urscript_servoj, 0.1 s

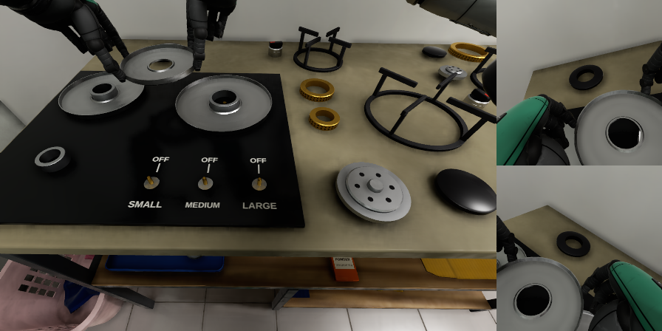R joints 120 14 -84 71 81 -63 53, 675 95 94, -9 32 -94, 97 23 -2, 42, tips 9 8 124, 12 87 124, 6 44 73, -10 40 65, -21 39 58. L joints 115 61 -77 104 73 -72 67, 643 214 92, 7 -33 -94, -97 -26 1, 43, tips 9 -8 124, 12 -89 125, 6 -44 73, -10 -40 65, -21 -39 59. Torso joints 90. Base. Camera 243 1 283, 63 -2 -77, -2 -100 1
servoj([2.0925, 0.2500, -1.4696, 1.2420, 1.4215, -1.0935, 0.9298]) # right
rq_move(144) # right
set_thumb([0.009, 0.008, 0.124]) # right
set_index([0.012, 0.087, 0.124]) # right
set_middle([0.006, 0.044, 0.073]) # right
set_ring([-0.010, 0.040, 0.065]) # right
set_little([-0.021, 0.039, 0.058]) # right
servoj([2.0112, 1.0582, -1.3517, 1.8173, 1.2780, -1.2579, 1.1636]) # left
rq_move(141) # left
set_thumb([0.009, -0.008, 0.124]) # left
set_index([0.012, -0.089, 0.125]) # left
set_middle([0.006, -0.044, 0.073]) # left
set_ring([-0.010, -0.040, 0.065]) # left
set_little([-0.021, -0.039, 0.059]) # left
set_torso([0.090])
set_base([0.000, 0.000, 0.0000])

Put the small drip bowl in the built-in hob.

servoj([2.0941, 0.2434, -1.4680, 1.2461, 1.4232, -1.0899, 0.9351]) # right
rq_move(153) # right
set_thumb([0.016, 0.011, 0.124]) # right
set_index([0.016, 0.084, 0.126]) # right
set_ring([-0.010, 0.041, 0.065]) # right
servoj([2.0116, 1.0534, -1.3495, 1.8206, 1.2820, -1.2513, 1.1645]) # left
rq_move(181) # left
set_thumb([0.015, -0.011, 0.124]) # left
set_index([0.015, -0.085, 0.125]) # left
set_base([-0.012, -0.019, 0.0818])
